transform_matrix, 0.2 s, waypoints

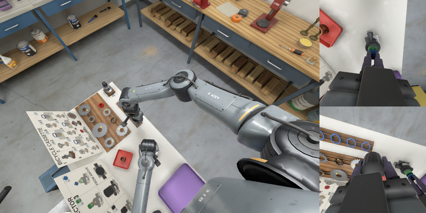R 515 -118 955, 0 0 -100, -90 -44 0, 56. L 302 -56 914, 0 0 -100, -38 -92 0, 12. Base. Camera 204 -40 1807, 30 -27 -92, -68 -74 0
right matrix: 0.437 -0.900 0.002 0.515 -0.900 -0.437 0.001 -0.118 0.000 -0.002 -1.000 0.955; gripper: 0.056
left matrix: 0.924 -0.382 -0.005 0.302 -0.382 -0.924 0.003 -0.056 -0.005 -0.001 -1.000 0.914; gripper: 0.012
base: 0.000 0.000 0.000

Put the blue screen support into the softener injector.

right gripper: 0.044
left matrix: 0.924 -0.382 -0.001 0.302 -0.382 -0.924 0.002 -0.056 -0.002 -0.002 -1.000 0.908; gripper: 0.000
